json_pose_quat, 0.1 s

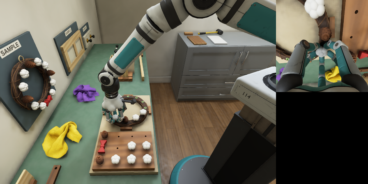R 566 -361 77, 0 0 -100, 100 10 0, 30, tips 0 -23 146, 21 -7 146, 14 18 146, -14 19 146, -22 -7 146. Base. Camera 657 154 649, -31 -72 -62, -92 40 -1
{"arm": {"position": [0.566, -0.361, 0.077], "rotation": [0.002, -0.672, -0.741, -0.001], "gripper": 0.030, "thumb": [0.000, -0.023, 0.146], "index": [0.021, -0.007, 0.146], "middle": [0.014, 0.018, 0.146], "ring": [-0.014, 0.019, 0.146], "little": [-0.022, -0.007, 0.146]}, "base": [0.000, 0.000, 0.000]}

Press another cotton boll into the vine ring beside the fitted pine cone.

{"arm": {"position": [0.566, -0.362, 0.082], "rotation": [-0.001, -0.672, -0.741, -0.002], "gripper": 0.015, "thumb": [0.000, -0.004, 0.137], "index": [-0.003, 0.001, 0.131], "middle": [-0.001, -0.002, 0.132], "ring": [0.001, -0.002, 0.132], "little": [0.001, -0.001, 0.132]}}
